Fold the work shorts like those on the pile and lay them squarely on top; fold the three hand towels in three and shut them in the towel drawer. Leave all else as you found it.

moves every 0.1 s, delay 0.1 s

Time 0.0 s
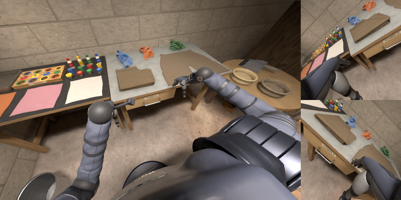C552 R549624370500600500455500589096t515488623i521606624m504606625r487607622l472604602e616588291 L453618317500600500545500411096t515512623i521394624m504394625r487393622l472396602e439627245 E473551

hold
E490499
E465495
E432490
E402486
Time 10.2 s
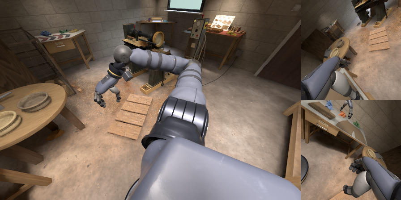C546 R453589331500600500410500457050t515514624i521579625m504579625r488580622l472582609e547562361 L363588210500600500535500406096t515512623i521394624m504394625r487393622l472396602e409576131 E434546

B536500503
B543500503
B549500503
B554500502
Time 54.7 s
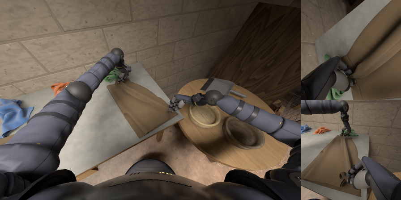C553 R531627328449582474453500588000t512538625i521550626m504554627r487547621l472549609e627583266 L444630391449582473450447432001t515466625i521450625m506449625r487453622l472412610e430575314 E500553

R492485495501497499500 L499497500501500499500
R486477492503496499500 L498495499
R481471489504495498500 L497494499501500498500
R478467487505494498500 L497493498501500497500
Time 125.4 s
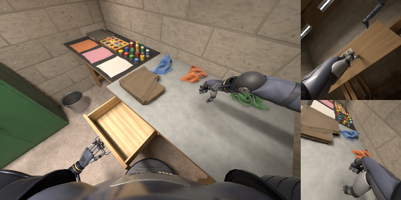C553 R576608338500600500483500598050t515514624i521579625m504579626r488580622l473582609e636551256 L424680286558550564466587463000t564405580i523418606m505416611r487421607l470401605e415623204 E500553

L493502492l494503502
L493502492
L493502492l496504502
L494502492l499505502
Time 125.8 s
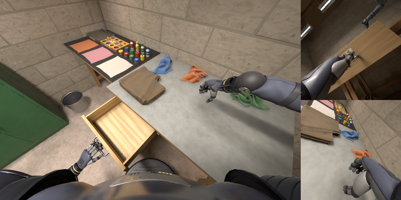C553 R576608338500600500483500598050t515514624i521579625m504579626r488580622l473582609e636551256 L422680284558550564466587463000t564405580i523418606m505416611r487421607l466401605e414622204 E500553

L494502493l502505502
L493502493l504505502
L493502492l505504502e502502502
L494501492e504502501
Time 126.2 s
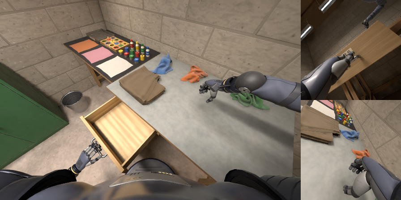C553 R576608338500600500483500598050t515514624i521579625m504579626r488580622l473582609e636551256 L420681282558550564466587463000t564405580i523418606m505416611r487420607l469401605e414622203 E500553

L495501493
L494502492l501505502
L494502492l498504502
L494502491l496504502
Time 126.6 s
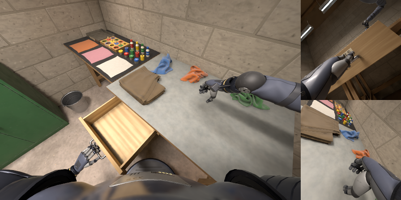C553 R576608338500600500483500598050t515514624i521579625m504579626r488580622l473582609e636551256 L418680280558550564466587463000t564405580i523419606m505416611r487421607l469401605e414622203 E500553

L494503492l495504502
L493502492l495504502
L493502492l497504502
L493502492l499504502
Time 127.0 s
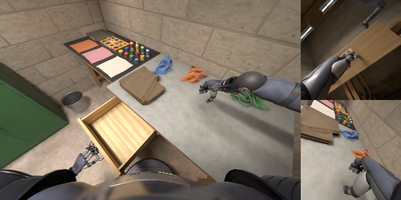C553 R576608338500600500483500598050t515514624i521579625m504579626r488580622l473582609e636551256 L417681278558550564466587463000t564405580i523418606m505416611r487421607l466401605e414622203 E500553

L494502493l502504502
L494502493l504504502
L494502492l505504502
L494502492
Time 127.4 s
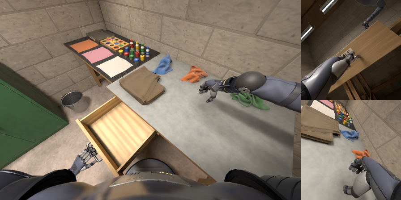C553 R576608338500600500483500598050t515514624i521579625m504579626r488580622l473582609e636551256 L415681276558550564466587463000t564405580i523418606m505416611r487420607l469401605e413621203 E500553

L494502492l502505502
L494502492500500498500l499505502
L494502492l497505502
L494502493l495505503
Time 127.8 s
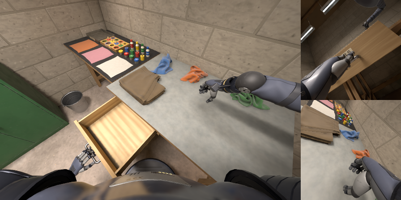C553 R576608338500600500483500598050t515514624i521579625m504579626r488580622l473582609e636551256 L413681275558550564467587463000t564405580i523418606m505416611r487420607l470402605e412621203 E500553

L494501493l494506503
L494501492l495506502
L493502492l497506503
L493502493i500502499l500505502
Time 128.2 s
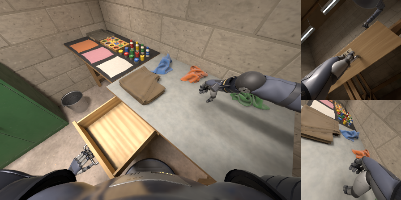C553 R575608338500600500483500598050t515514624i521579625m504579626r488580622l473582609e636551256 L412681273558550564466587463000t564405580i523418606m505416611r486420607l465402606e411621203 E500553

L494502493l504504502
L494502493l506504502
L494501493
L494502492
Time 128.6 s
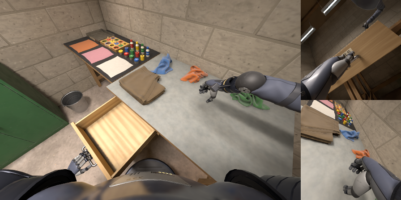C553 R576608338500600500483500598050t515514624i521579625m504579626r488580622l473582609e636551256 L410681271558550564466587463000t564405580i523418606m505416611r487420607l469401605e411620203 E500553

L495502492
Ll501505502
Ll499506503
Ll497506503
Ll495507503
L497502496l495506503
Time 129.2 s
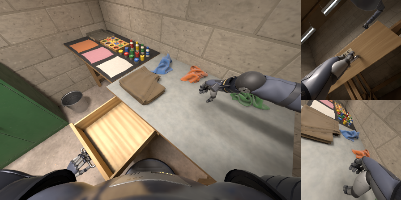C553 R576608338500600500483500598050t515514624i521579625m504579626r488580622l473582609e636551256 L409681270558550564466587463000t564405580i523418606m505416611r487421607l468402605e410620203 E500553

L496502495
L494502494l499505502
L494502493l502505502
L493502492l504505502
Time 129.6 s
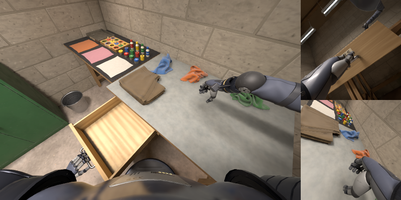C553 R575608338500600500483500598050t515514624i521579625m504579626r488580622l473582609e636551256 L408681269558550565466587464000t564405580i523418606m505416611r487421607l467401605e409620203 E500553

L493502492l504505502
L494502492l503504502
L494502492l502503501
L494501492l500503501
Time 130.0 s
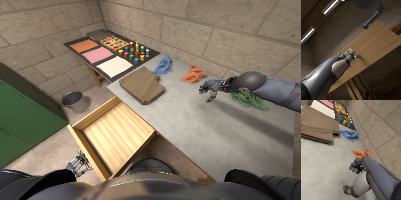C553 R576608338500600500483500598050t515514624i521579625m504579626r488580622l473582609e636551256 L406681267558550564466587463000t564405580i523418606m505416611r487420607l470401605e409619203 E500553

L494501493l498503502
L494501493l496504502
L494500493l495505503
L494500493l495506502
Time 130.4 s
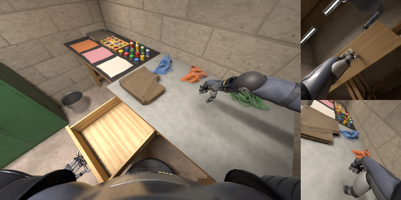C553 R576608338500600500483500598050t515514624i521579625m504579626r488580622l473582609e636551256 L405681265558550564467587463000t564405580i523418606m505416611r487420607l468401605e408619203 E500553

L494501493
L499501500500500499500l499506503
L500501500i500501498l501505502
Ll503504502
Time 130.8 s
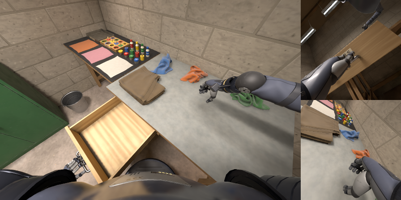C553 R576608338500600500483500598050t515514624i521579625m504579626r488580622l473582609e636551256 L405681265558550564465587464000t564405580i523419606m505416611r487421606l467403606e408619203 E500553

Ll505502501
hold
hold
L500495499499499497500i500501500l501503501
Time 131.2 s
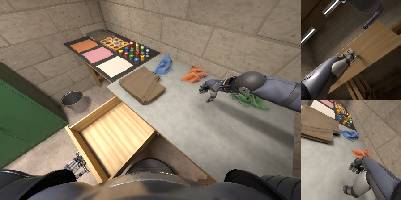C553 R576608338500600500483500598050t515514624i521579625m504579626r488580622l473582609e636551256 L405680265558550564466587463000t564405580i523418605m505416611r487421606l470401605e408619203 E500553

L501488500498499497500l499502501
L501479500l496500500
L499471499l495496498
L499467499499500500500l498496498
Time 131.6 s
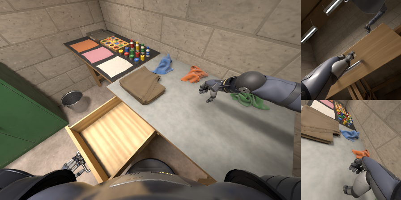C553 R576608338500600500483500598050t515514624i521579625m504579626r488580622l473582609e637551256 L405672265559550564468587461000t564405580i523419605m505416611r487422606l467405607e410615195 E500553

L499465501498500502500
L500463502496500504500e505481472
L501463502494500505500l500497499e512485475
L502463503494500506500e518490480
